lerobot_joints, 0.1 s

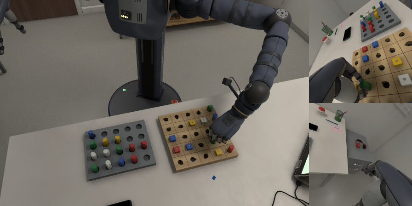R joints 89 67 -54 120 78 -97 47, 475 -294 1062, 0 0 -100, 100 0 0, 96, tips 15 -12 123, 21 106 124, 4 106 125, -13 107 122, -28 104 102. L joints 60 87 -75 98 110 -45 -40, 473 440 802, 0 0 -100, -78 63 0, 5, tips 15 -31 124, 16 -58 125, 7 -45 62, -10 -43 56, -22 -42 51. Torso joints 585. Camera 944 346 1526, -60 -18 -78, -30 96 1
{"right_j1.pos": 89.1, "right_j2.pos": 67.0, "right_j3.pos": -53.7, "right_j4.pos": 119.7, "right_j5.pos": 78.2, "right_j6.pos": -97.4, "right_j7.pos": 47.4, "right_grip.pos": 100, "right_thumb_x.pos": 14.9, "right_thumb_y.pos": -12.0, "right_thumb_z.pos": 123.1, "right_index_x.pos": 21.1, "right_index_y.pos": 105.6, "right_index_z.pos": 124.2, "right_middle_x.pos": 3.9, "right_middle_y.pos": 106.3, "right_middle_z.pos": 125.3, "right_ring_x.pos": -12.5, "right_ring_y.pos": 106.7, "right_ring_z.pos": 121.6, "right_little_x.pos": -28.1, "right_little_y.pos": 104.4, "right_little_z.pos": 102.2, "left_j1.pos": 60.5, "left_j2.pos": 87.4, "left_j3.pos": -74.6, "left_j4.pos": 98.0, "left_j5.pos": 110.3, "left_j6.pos": -45.3, "left_j7.pos": -40.2, "left_grip.pos": 6, "left_thumb_x.pos": 14.9, "left_thumb_y.pos": -31.3, "left_thumb_z.pos": 124.1, "left_index_x.pos": 15.7, "left_index_y.pos": -58.1, "left_index_z.pos": 125.5, "left_middle_x.pos": 6.9, "left_middle_y.pos": -45.2, "left_middle_z.pos": 62.2, "left_ring_x.pos": -9.8, "left_ring_y.pos": -42.6, "left_ring_z.pos": 56.1, "left_little_x.pos": -22.0, "left_little_y.pos": -41.7, "left_little_z.pos": 50.9, "t1.pos": 584.7}

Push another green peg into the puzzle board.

{"right_j1.pos": 89.1, "right_j2.pos": 67.0, "right_j3.pos": -53.7, "right_j4.pos": 119.7, "right_j5.pos": 78.2, "right_j6.pos": -97.4, "right_j7.pos": 47.4, "right_grip.pos": 100, "right_thumb_x.pos": 14.9, "right_thumb_y.pos": -12.0, "right_thumb_z.pos": 123.1, "right_index_x.pos": 21.1, "right_index_y.pos": 105.6, "right_index_z.pos": 124.3, "right_middle_x.pos": 3.9, "right_middle_y.pos": 106.3, "right_middle_z.pos": 125.3, "right_ring_x.pos": -12.6, "right_ring_y.pos": 106.7, "right_ring_z.pos": 121.6, "right_little_x.pos": -28.1, "right_little_y.pos": 104.3, "right_little_z.pos": 102.2, "left_j1.pos": 60.2, "left_j2.pos": 87.3, "left_j3.pos": -74.8, "left_j4.pos": 97.8, "left_j5.pos": 110.3, "left_j6.pos": -44.8, "left_j7.pos": -40.5, "left_grip.pos": 0, "left_thumb_x.pos": 15.9, "left_thumb_y.pos": -45.8, "left_thumb_z.pos": 119.7, "left_index_x.pos": 17.7, "left_index_y.pos": -44.6, "left_index_z.pos": 120.7, "left_middle_x.pos": 6.8, "left_middle_y.pos": -45.2, "left_middle_z.pos": 62.1, "left_ring_x.pos": -9.8, "left_ring_y.pos": -42.4, "left_ring_z.pos": 56.0, "left_little_x.pos": -21.5, "left_little_y.pos": -41.3, "left_little_z.pos": 51.2, "t1.pos": 584.6}
